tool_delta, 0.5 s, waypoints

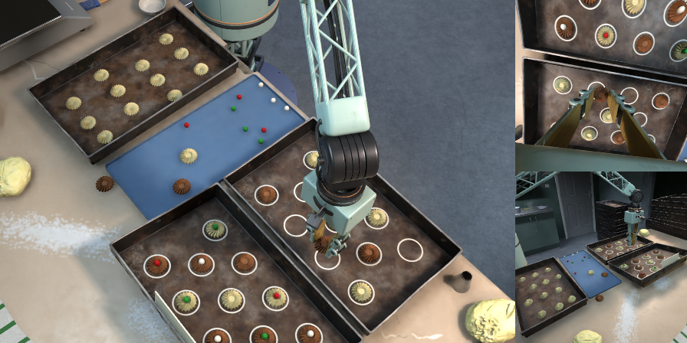R 160 1156 564, -1 100 1, -67 -2 75, 36. Base. Camera 2111, 1 84 54, 100 -1 0

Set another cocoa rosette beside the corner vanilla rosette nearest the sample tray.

R493488552502500500499 B500500500
